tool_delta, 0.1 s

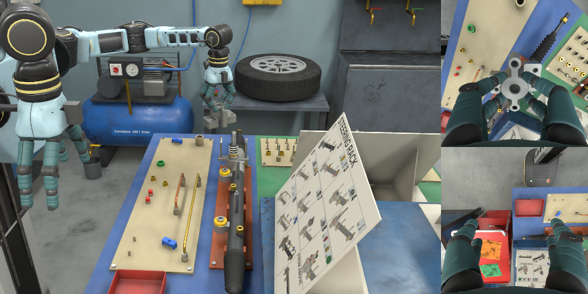R -252 346 549, 0 100 0, 6 0 100, 112, tips 19 -66 131, 19 66 131, -19 66 131, -19 -66 131. L -7 519 1247, 0 100 0, 89 0 46, 21, tips 20 18 129, 19 -19 130, -19 -19 130, -19 20 130. Base. Camera 757, 0 47 88, 100 0 0

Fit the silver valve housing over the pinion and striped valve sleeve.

R500500500500500500500 L475509487500500454485t499480491i500533482m500534481r500465480
